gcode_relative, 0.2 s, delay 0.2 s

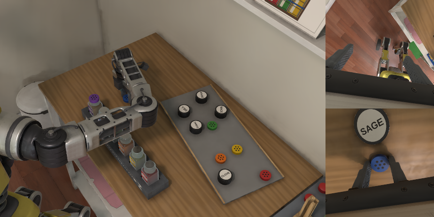R 520 -237 833, 0 0 -100, -54 -84 0, 39. L 348 249 1169, 0 0 -100, 0 -100 0, 110. Base. Camera -479 -719 1973, 64 21 -74, 31 -95 0

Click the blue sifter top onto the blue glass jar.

T1 G91 G1 X-1.9 Y-0.4 Z11.8 A0.0 B0.0 C0.0 S26.8
